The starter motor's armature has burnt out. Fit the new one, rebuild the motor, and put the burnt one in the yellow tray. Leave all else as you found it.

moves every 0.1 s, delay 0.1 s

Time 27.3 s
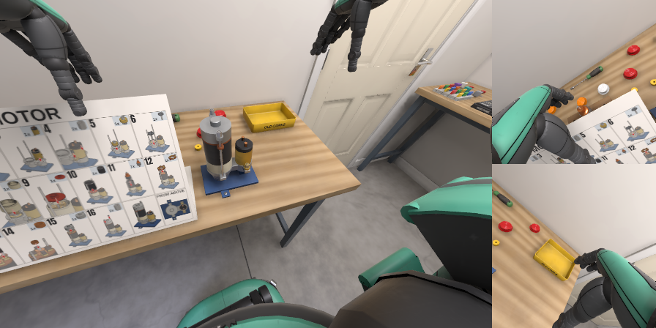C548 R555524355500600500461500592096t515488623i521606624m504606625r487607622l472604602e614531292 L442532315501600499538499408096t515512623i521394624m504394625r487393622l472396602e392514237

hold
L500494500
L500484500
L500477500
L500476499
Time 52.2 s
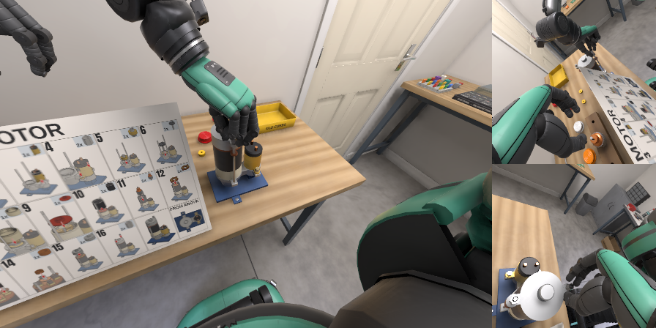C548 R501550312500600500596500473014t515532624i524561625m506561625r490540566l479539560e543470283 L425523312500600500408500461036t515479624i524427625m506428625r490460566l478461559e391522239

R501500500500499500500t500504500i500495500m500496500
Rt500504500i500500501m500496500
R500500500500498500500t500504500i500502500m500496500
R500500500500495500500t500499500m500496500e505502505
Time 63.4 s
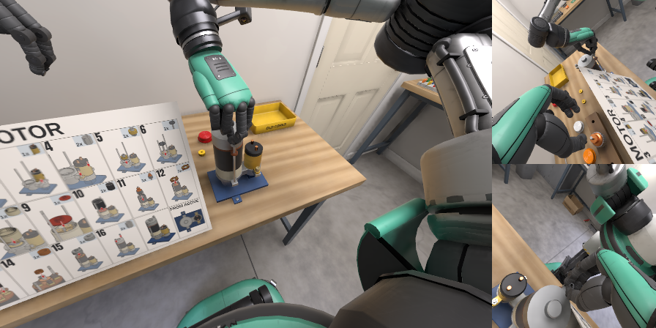C548 R501549313500600500564500423000t515539624i524554626m506552625r490543556l478542551e563503313 L425523312500600500408500461036t515479624i524427625m506428625r490460566l478461559e391522239

Rt500501500i500499500m500499500
R500499499500504500500t500499500i500501500m500501500
R500498499500512500500t500499500i500502500m500502500
R500497500500525500500t500498500i499502500m500503500e512498498
R500497500500541500500t500498500i500502500m500503500
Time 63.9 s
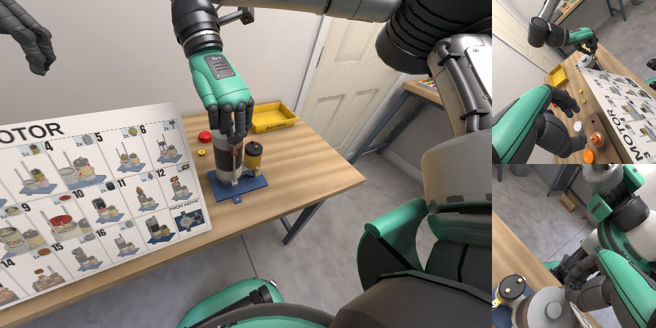C548 R501549313500600500554500416003t515537624i525557626m506554625r490543556l478542551e565502313 L425523312500600500408500461036t515479624i524427625m506428625r490460566l478461559e391522239

R501497500500553500500t500495500i500506499m500507500r500499502l500499502e535499493
R501498501500557500500t500496500i499506499r500499504l500499503
R501498501500558501500i499504499r500497505l501498506
R501499500500558501500i499500500r500499506l501499504
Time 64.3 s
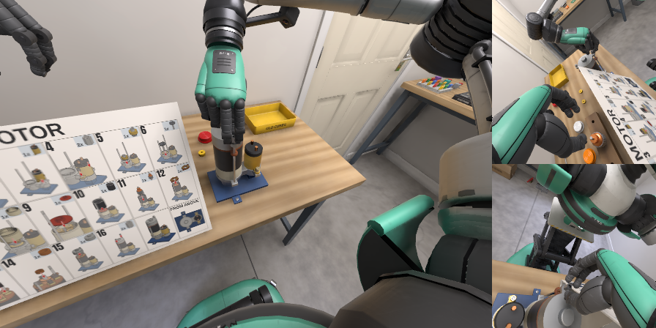C548 R501548313501600501481501402014t515533624i524563625m506561625r490541559l478541553e582504309 L425523312500600500408500461036t515479624i524427625m506428625r490460566l478461559e391522239

R502500500500558500500l500500503
R502500500500558500500m501501500r500501503l500500502
R501499499500557501500r500500502e541505472
R501499499500556501500r500500502
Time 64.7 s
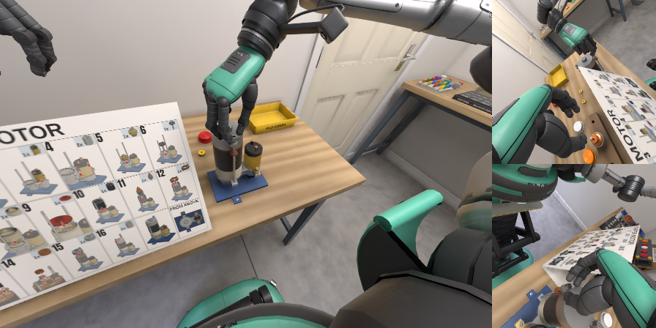C548 R502548313501600500414501449015t515532624i524562625m506562625r490541564l478540558e601507299 L425523312500600500408500461036t515479624i524427625m506428625r490460566l478461559e391522239

R500499498500555500500l501500501
R500499498500552500500r500500501
R500499498501549500500e508500492
R500499499500549500500l500499501e498497500
